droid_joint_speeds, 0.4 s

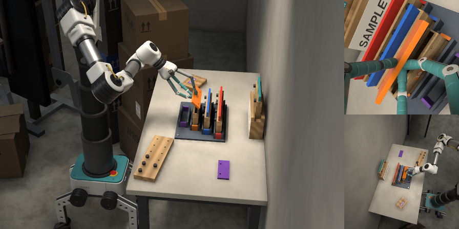R joints 49 51 -94 132 1 -82 -88, 523 -138 152, 70 -1 -71, -71 -1 -70, 4, tips 0 -13 199, 5 4 199, -4 4 199. Torso joints 520. Base. Camera 670 -2066 1381, -10 82 -57, 99 13 0

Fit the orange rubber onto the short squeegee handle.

[0.46, -0.34, 0.33, -0.45, 1.59, -0.41, -0.42, 1.00, 0.000, 0.000, 0.000, 0.000, 0.000, 0.000, 0.000, 0.000, 0.000, 0.000, 0.000, 0.000, 0.000]
